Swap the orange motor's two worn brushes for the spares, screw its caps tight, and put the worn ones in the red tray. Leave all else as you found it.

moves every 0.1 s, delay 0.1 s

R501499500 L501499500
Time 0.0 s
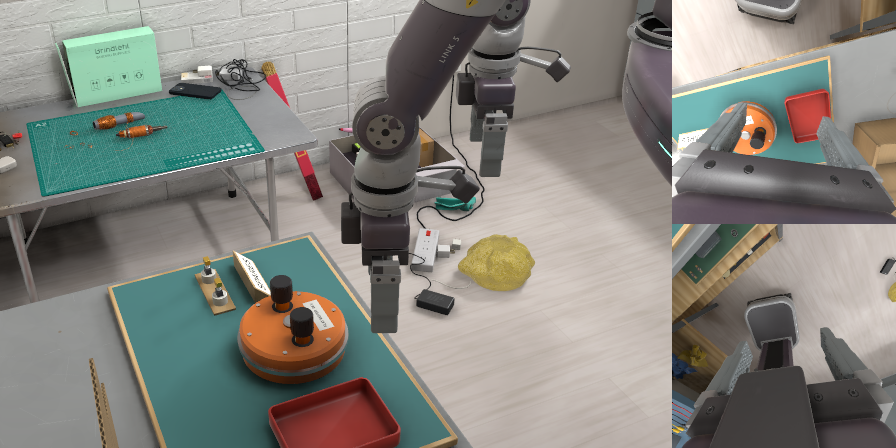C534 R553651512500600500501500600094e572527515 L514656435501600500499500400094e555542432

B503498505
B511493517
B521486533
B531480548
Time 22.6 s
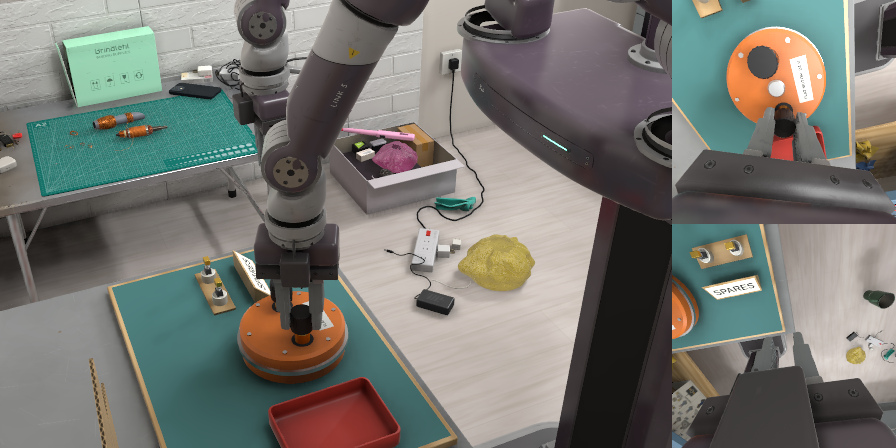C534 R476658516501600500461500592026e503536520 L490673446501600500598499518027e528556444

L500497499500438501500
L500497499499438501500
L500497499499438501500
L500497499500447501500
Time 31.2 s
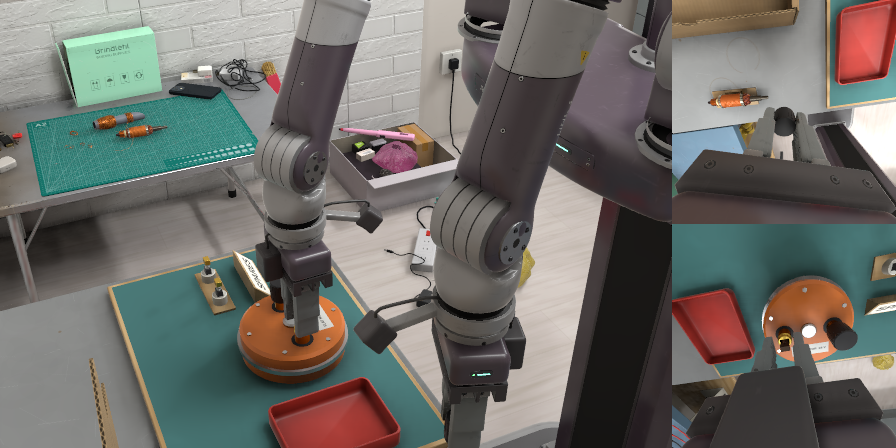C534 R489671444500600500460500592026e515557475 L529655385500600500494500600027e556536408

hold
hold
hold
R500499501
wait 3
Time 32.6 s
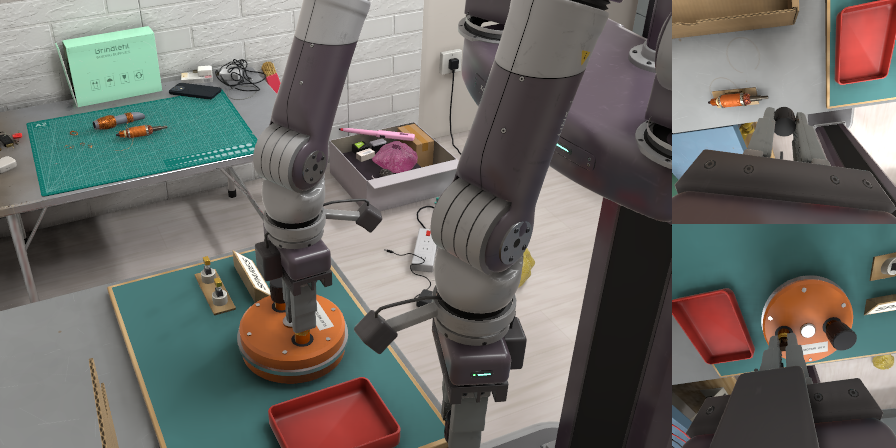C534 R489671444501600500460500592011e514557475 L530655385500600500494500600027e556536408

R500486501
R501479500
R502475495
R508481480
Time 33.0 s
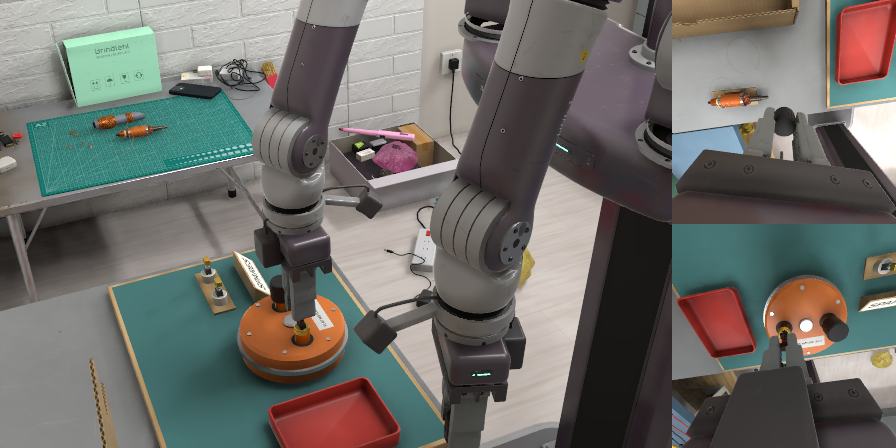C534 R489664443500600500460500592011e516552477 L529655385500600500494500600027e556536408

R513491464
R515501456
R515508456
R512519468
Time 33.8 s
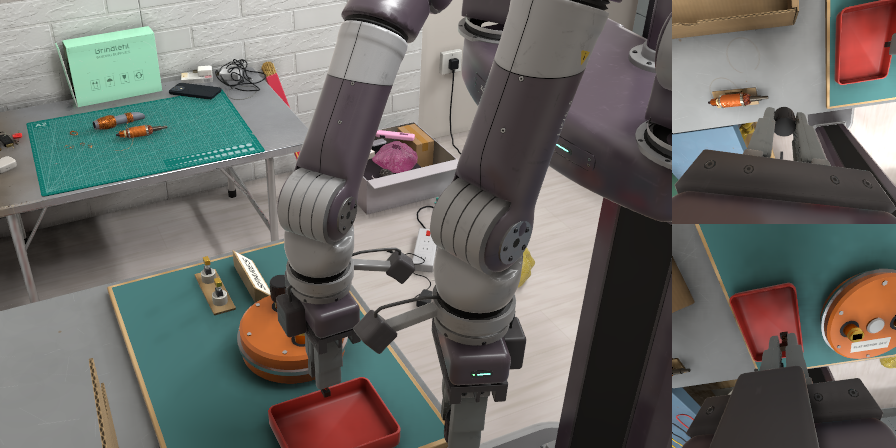C534 R496674421500600500460500592011e522569464 L529655385500600500494500600027e556536408

hold
hold
hold
R501507501
R501514501
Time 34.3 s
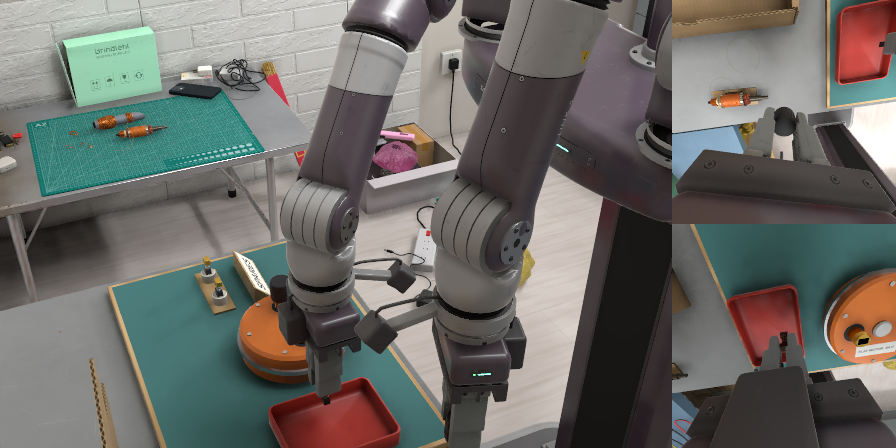C534 R496675421500600500460500592011e522571464 L530655385500600500494500600027e556536408

R501517501
R500514500
R501509501
R501502501500500500515
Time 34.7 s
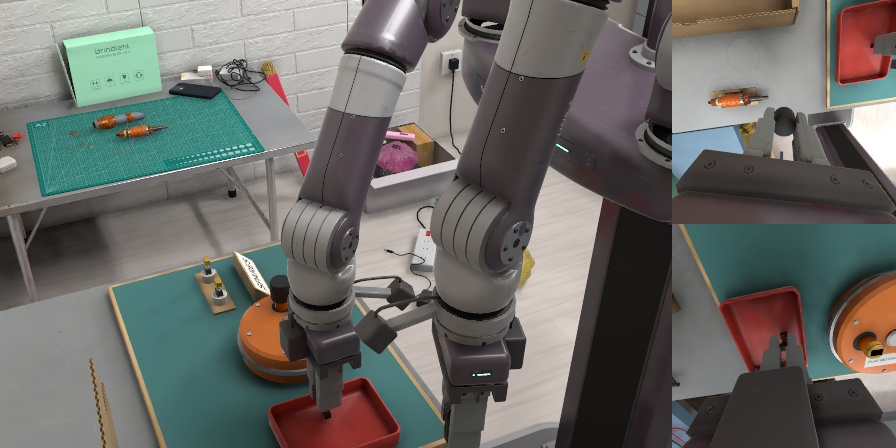C534 R496682420500600500460500592011e522576463 L529655385500600500494500600027e556536408

hold
R500499501
hold
hold
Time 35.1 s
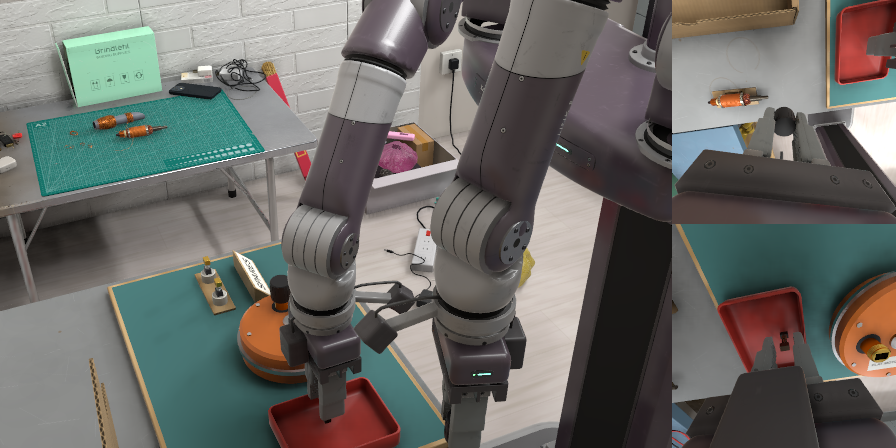C534 R496682420500600501460499592026e522577463 L530655385500600500494500600027e556536408

hold
R501487502
R500474503
R496462507
R491459515
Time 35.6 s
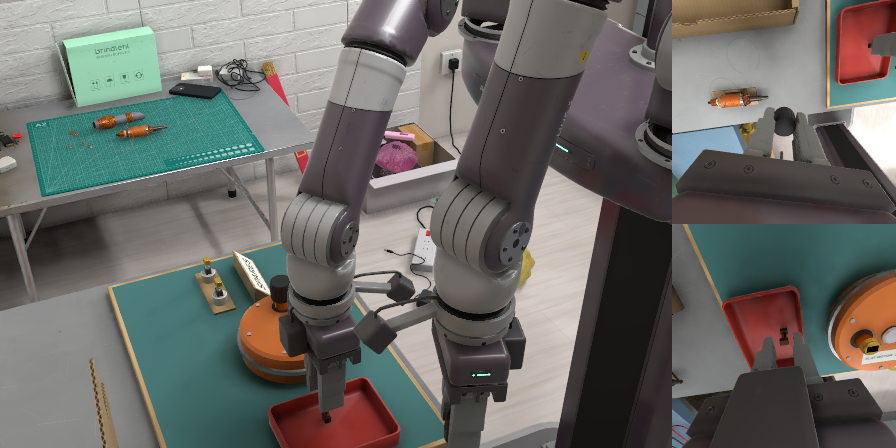C534 R496675421500600500460500592026e522568465 L530655385500600500494500600027e556536408

R482468528
R475481539
R471493545
R469497546
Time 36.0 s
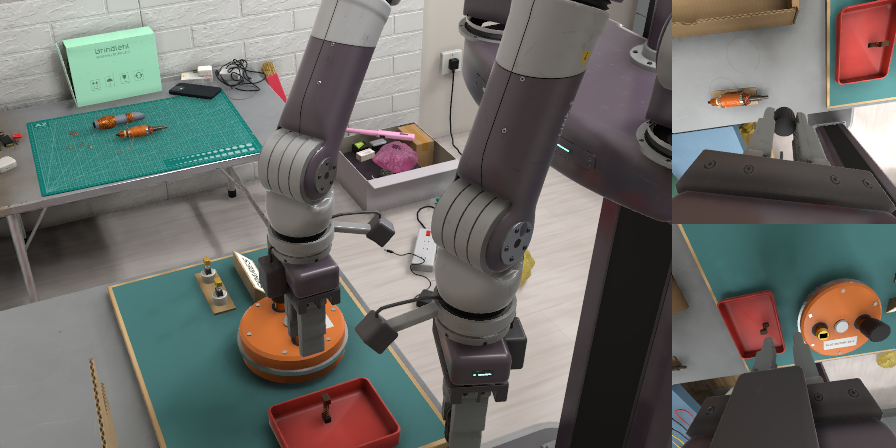C534 R488664433500600500460500592026e516557474 L530655385500600500494500600027e556536408

R470499547500499500500
R470499546
R470500546
R470499546
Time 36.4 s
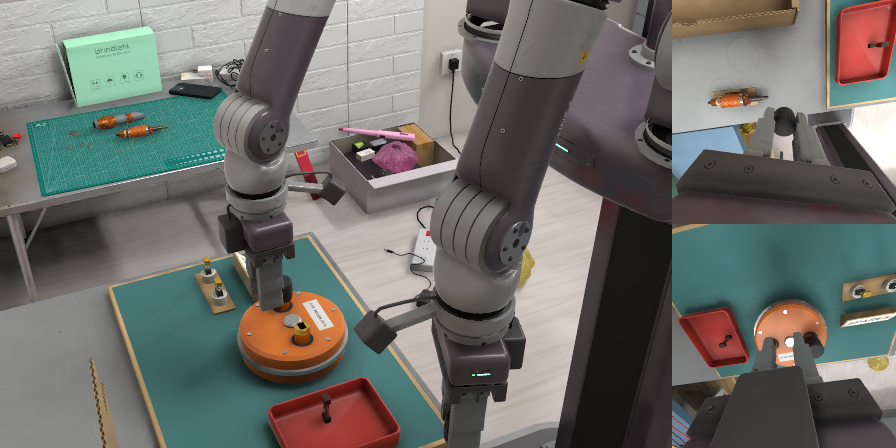C534 R475664452500600499460501592026e507554484 L530655385500600500494500600027e556536408

R470500546
R470504545
R475516539
R481526530
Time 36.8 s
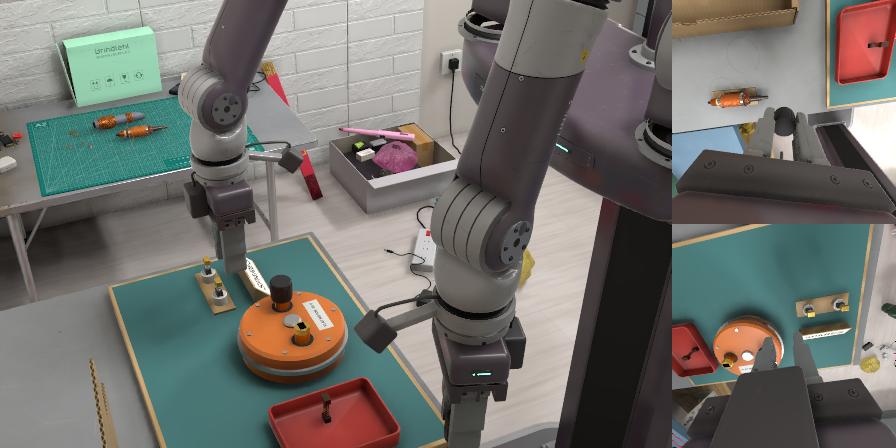C534 R462665471500600499460501592026e499555495 L529655385500600500494500600027e556536408

R490528518
R496522507
R500512502
R501504501
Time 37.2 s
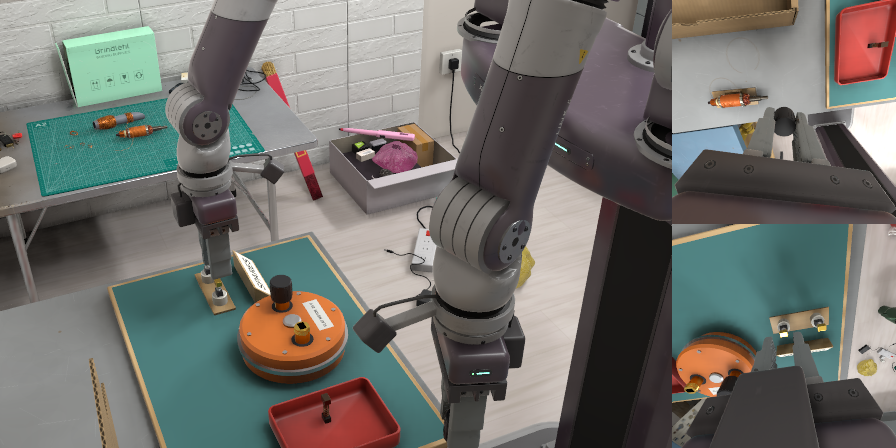C534 R458676477500600500460500591026e495563496 L529655385500600500494500600027e556536408

hold
hold
R499506500
R499512500500501500500
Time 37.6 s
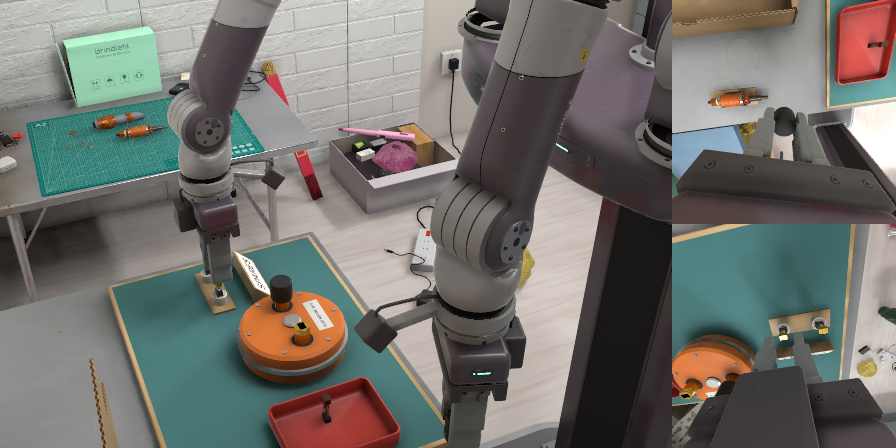C534 R458677477500600500460500592026e495564496 L530655385500600500494500600027e556536408

R500514500
R501511500
R501506501
hold
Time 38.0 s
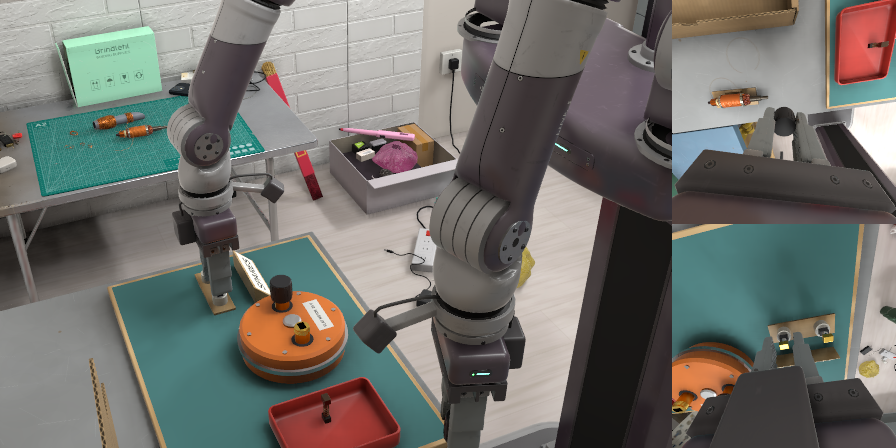C534 R458682477500600500460500592026e494568496 L529655385500600500494500600027e556536408

hold
R501499501500500500474
hold
hold
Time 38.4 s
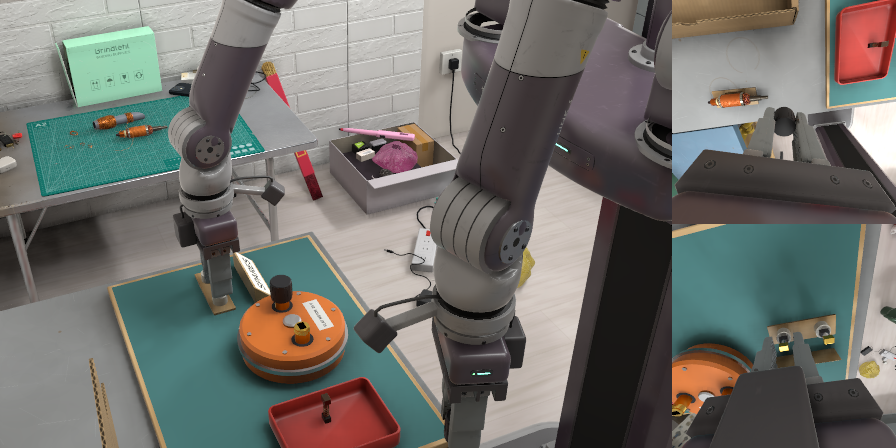C534 R458682477500600500460500592011e494568496 L529655385500600500494500600027e556536408

hold
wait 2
R501493500
R501484500
R500474500
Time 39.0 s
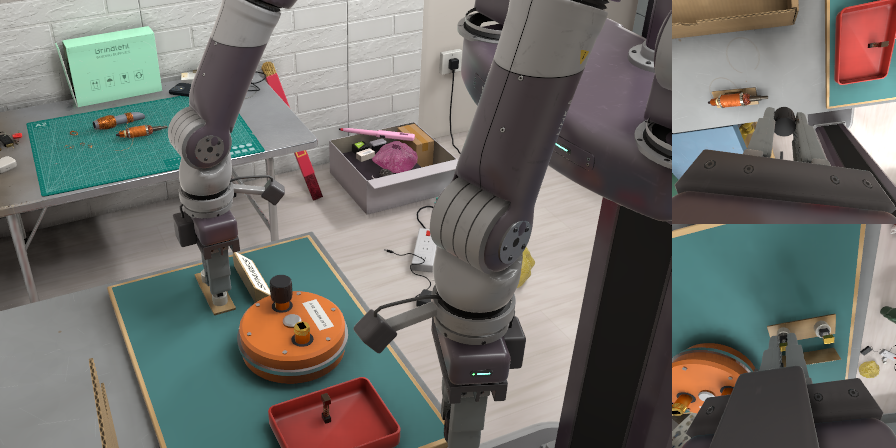C534 R458679477500600500460500592011e495566496 L529655385500600500494500600027e556536408

R501466500
R504458497
R510455492
R520465480
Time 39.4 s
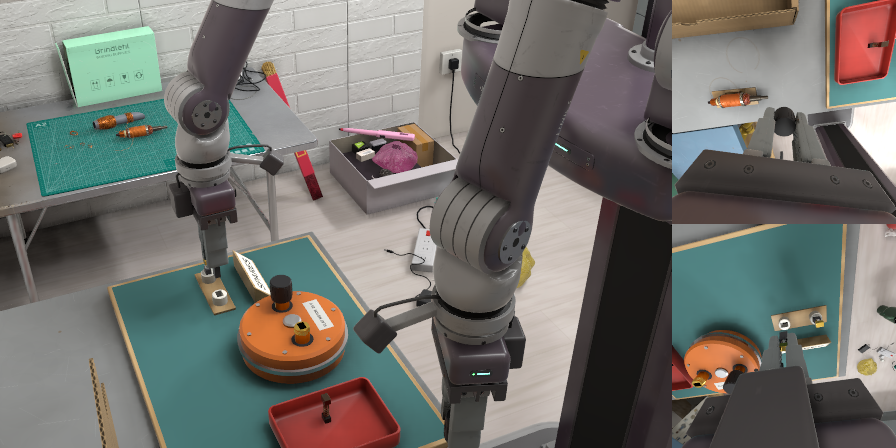C534 R459666476499600500461500592011e499552497 L529655385500600500494500600027e556536408

R530481470
R535492464
R536497463
R536499463
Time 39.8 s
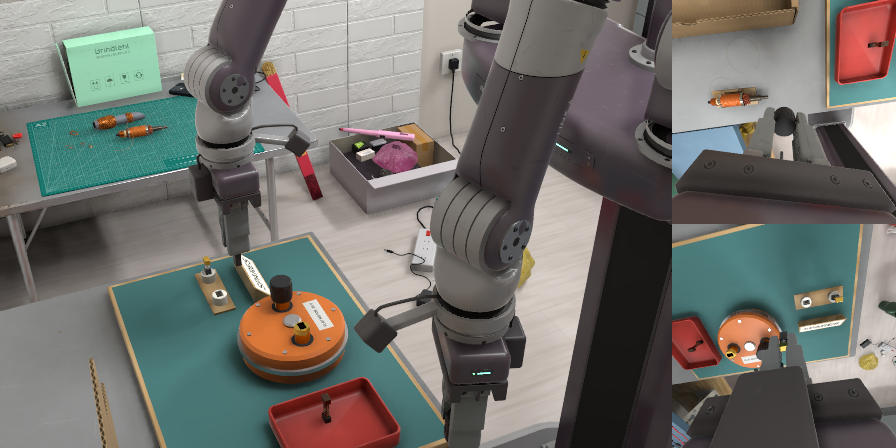C534 R471658463500600501461499592011e508547488 L530655385500600500494500600027e556536408

R536500464
R534504466
R530510470
R518515482
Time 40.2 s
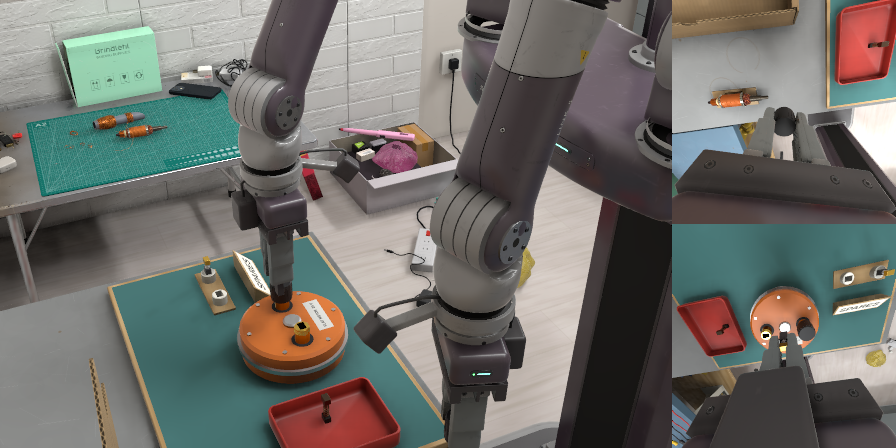C534 R485659448500600501461499592011e516549479 L530655385500600500494500600027e556536408

R508516494
R502510500
R501504501
hold
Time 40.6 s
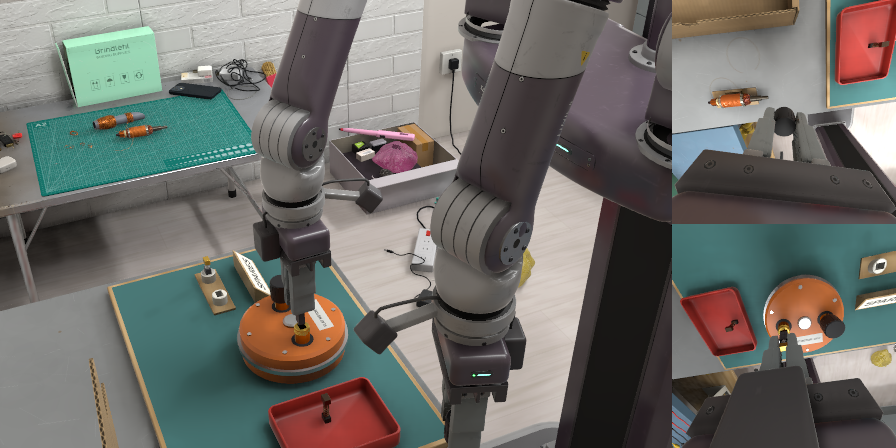C534 R488665444500600500460500592011e516553477 L529655385500600500494500600027e556536408

hold
hold
R501501502
R501503502
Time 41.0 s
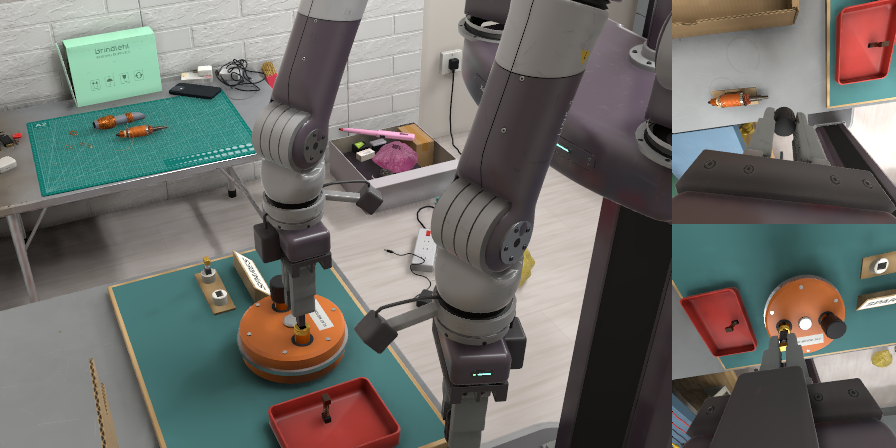C534 R489665444500600500460500592011e516553477 L530655385500600500494500600027e556536408

R501504502
R501504502
R501504502
R501505501
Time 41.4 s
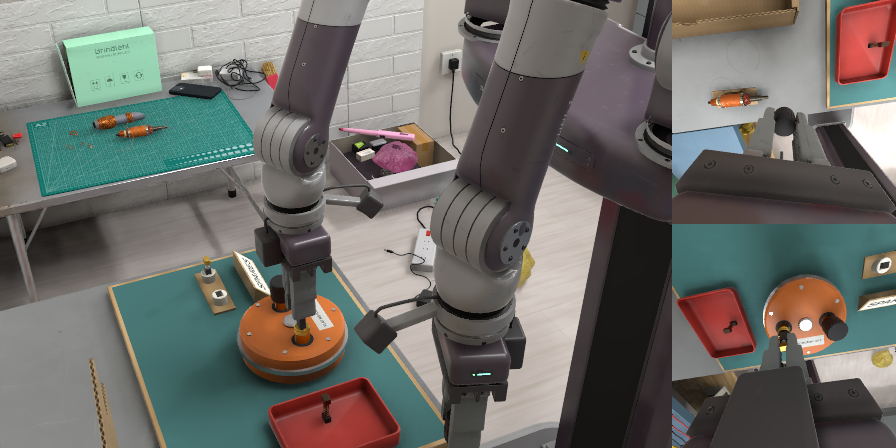C534 R489667444500600500460500592011e516554476 L530655385500600500494500600027e556536408

R500505501
R500505501
R500505501
R501505501
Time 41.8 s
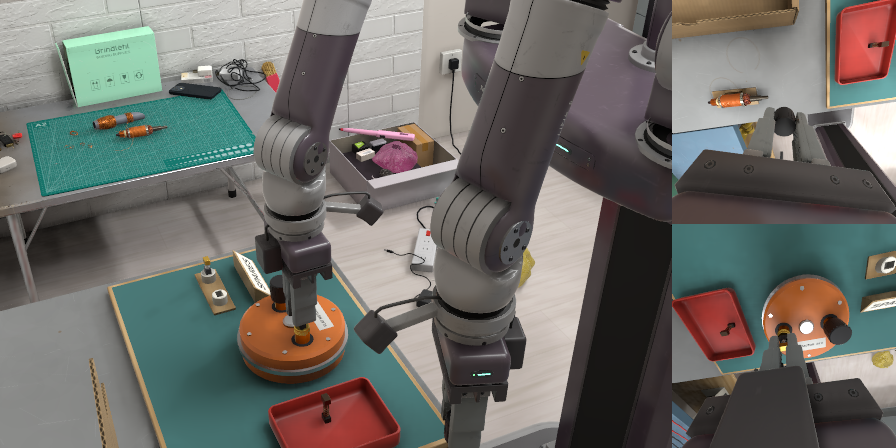C534 R489669444500600500460500592011e515556476 L529655385500600500494500600027e556536408

R501505501
hold
hold
hold
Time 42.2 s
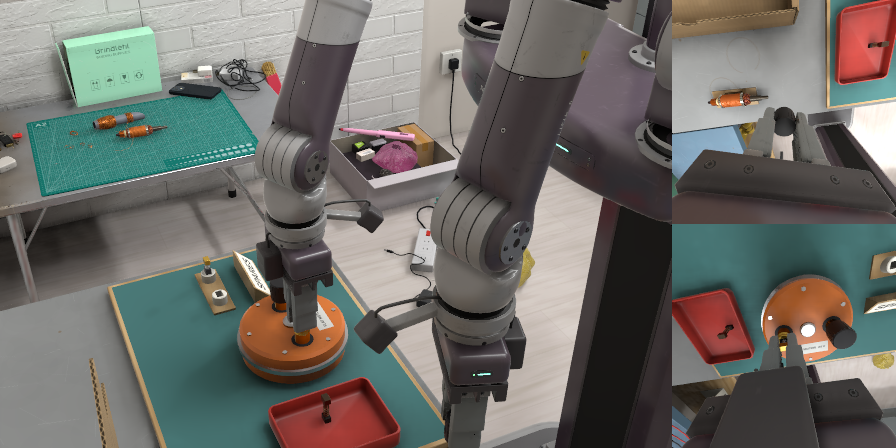C534 R489671444500600500460500592011e515558475 L530655385500600500494500600027e556536408

R500499502500499500515
hold
hold
hold
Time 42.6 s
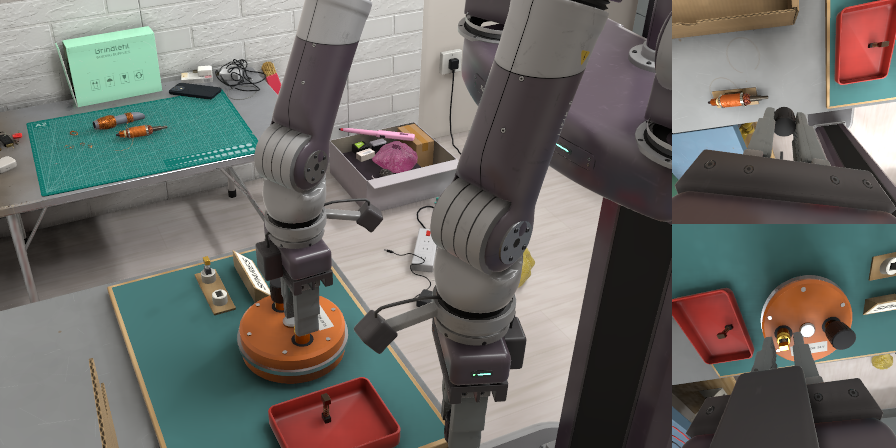C534 R489671444500600500460500591026e515558476 L530655385500600500494500600027e556536408

hold
R501487501 L494500511500501500500
R500475504 L487501521500503500500
R497472519 L480501533500504500500
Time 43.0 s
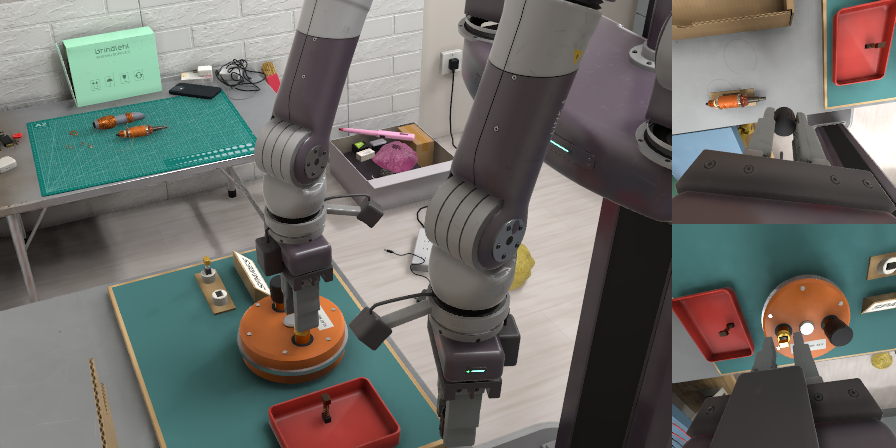C534 R489666445500600500460500591026e516553477 L527656389500600500496500600027e554536410

R495478537 L475502540500505500500
R493486549 L471502545501506500500
R491493554500500500500 L470503546501506501500
R491496556 L470503545501506501500
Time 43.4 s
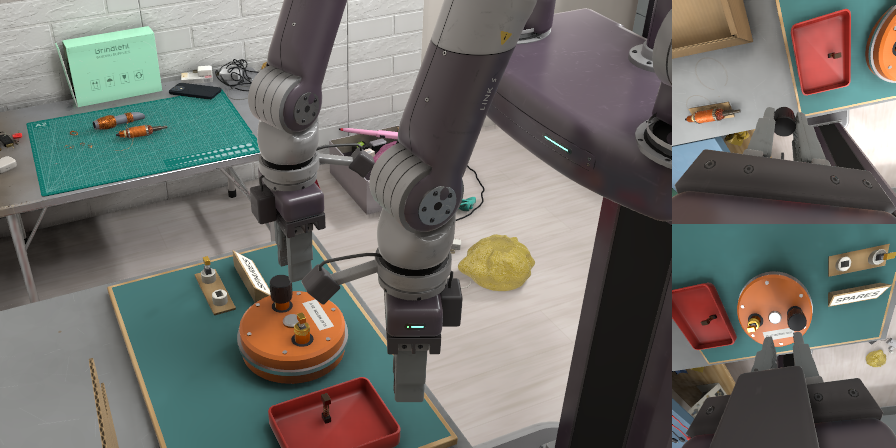C534 R486660463500600499460501592026e513544488 L515657406501600500504500600027e546538420

R491497557e485487529 L470503545501506501500e490504515
R492497556 L471503545501506501500
R492498557 L470503546500507500500
R492498557 L470503546500507500500
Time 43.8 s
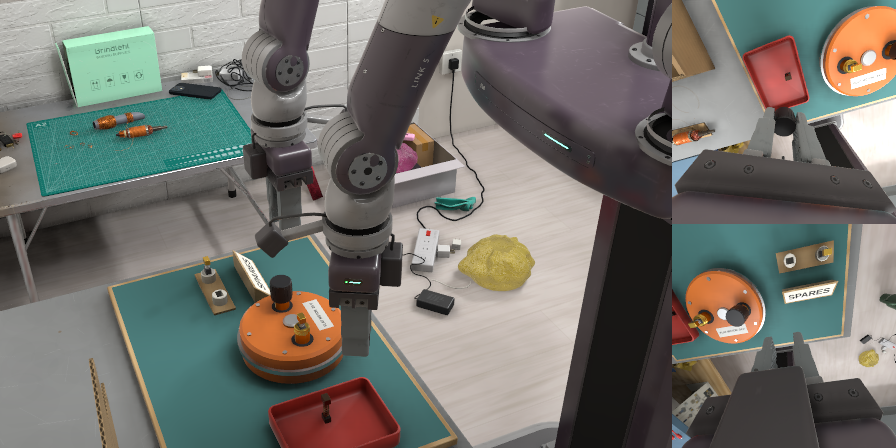C534 R482659486500600499460501592026e508539501 L503659425501600499513500599027e539541432

R491497556 L471504545501506501500
R492497554 L473507542501505501500
R493498551 L477510536501505501500
R494498540 L484514524
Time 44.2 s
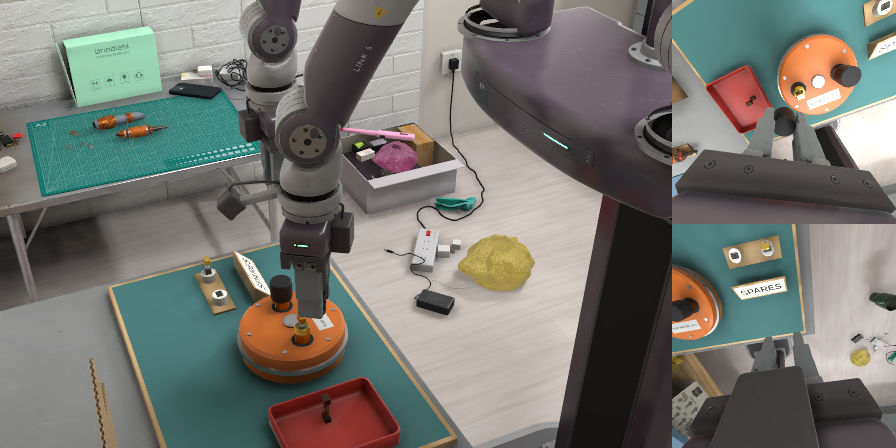C534 R478658509500600499460501592026e504536516 L492662443501600499521500598027e533547443

R496499527 L493516511501502501500
R499499514501500500500 L499511502
hold
hold
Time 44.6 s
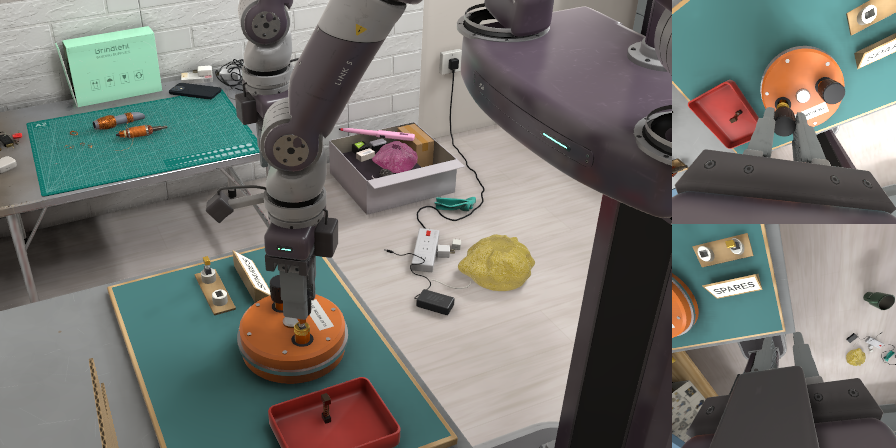C534 R477658516500600500460500592026e503536521 L490666445500600500523500597027e531551444

L501499500
hold
hold
R501499499
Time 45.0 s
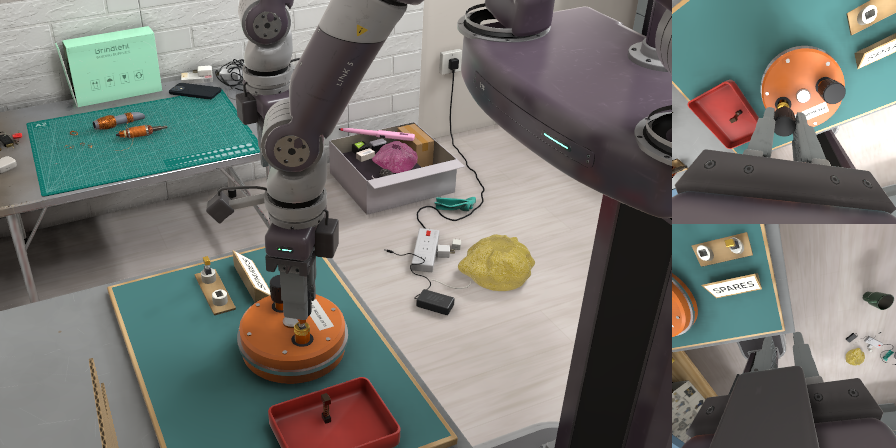C534 R477658516500600500460500592026e503536520 L489666446500600500523500597027e531552445

R501499498 L502499498
hold
L501499499
hold
